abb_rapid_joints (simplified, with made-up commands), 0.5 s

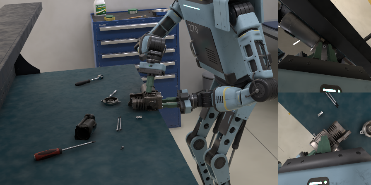R joints 67 1 -72 99 -147 89 36, 414 127 91, 32 30 -90, 72 -70 2, 0. L joints 12 37 -64 110 -92 -54 137, 343 117 11, 97 -24 0, 21 86 -46, 18. Torso joints 468. Base. Camera 969 1721 697, -29 -89 -34, -95 32 -5
T_ROB_R: MoveAbsJ [67.3,0.9,-72.0,99.3,-147.3,89.0,35.7], v10, fine, tool0;
T_ROB_R: g_MoveTo 0.0;
T_ROB_L: MoveAbsJ [12.1,36.7,-64.0,109.9,-92.1,-54.0,137.1], v10, fine, tool0;
T_ROB_L: g_MoveTo 17.8;
Set_torso [468.3];
Set_base [0.0,0.0,0.0];

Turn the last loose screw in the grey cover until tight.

T_ROB_R: MoveAbsJ [67.0,0.8,-72.5,98.3,-147.2,88.7,35.4], v20, fine, tool0;
T_ROB_L: MoveAbsJ [12.2,36.6,-63.8,110.1,-91.8,-53.8,100.0], v10, fine, tool0;
T_ROB_L: g_MoveTo 0.0;
Set_torso [467.1];
Set_base [0.1,0.1,0.0];
